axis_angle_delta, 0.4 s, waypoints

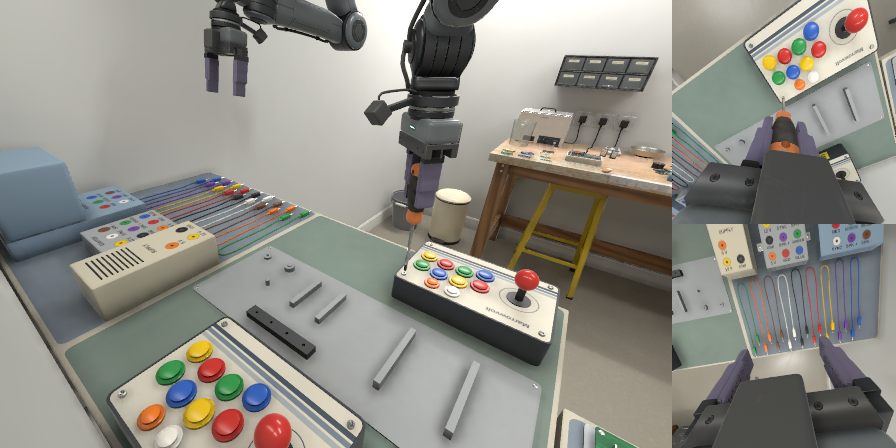R 275 -290 325, 17 0 -99, 0 -100 0, 94. L 302 237 210, -2 3 -100, 66 75 1, 32. Base. Camera 753 401 400, -71 -52 -48, -60 80 4

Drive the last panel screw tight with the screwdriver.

right position: 0.0 0.0 0.0
left position: 0.0 -0.1 0.1; rotation: 0.00 -0.01 1.00 53.5; gripper: 2.3
base: 0.0 0.0 0.0
